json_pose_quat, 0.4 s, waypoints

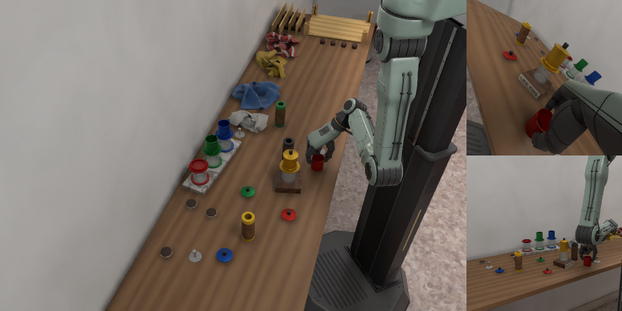R 138 -212 895, 1 0 -100, 98 -21 1, 27, tips 20 23 149, 19 87 150, 8 52 86, -13 48 76. Base. Camera 902 842 2180, -25 -67 -70, -93 38 -3
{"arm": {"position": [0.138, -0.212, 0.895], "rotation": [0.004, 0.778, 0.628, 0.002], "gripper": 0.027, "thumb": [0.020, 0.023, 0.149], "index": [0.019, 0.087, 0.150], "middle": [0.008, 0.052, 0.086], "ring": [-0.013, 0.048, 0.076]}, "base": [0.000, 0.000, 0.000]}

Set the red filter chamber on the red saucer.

{"arm": {"position": [0.138, -0.212, 0.907], "gripper": 0.012, "thumb": [0.021, 0.044, 0.145], "index": [0.023, 0.067, 0.146], "middle": [0.008, 0.052, 0.079], "ring": [-0.013, 0.049, 0.071]}}
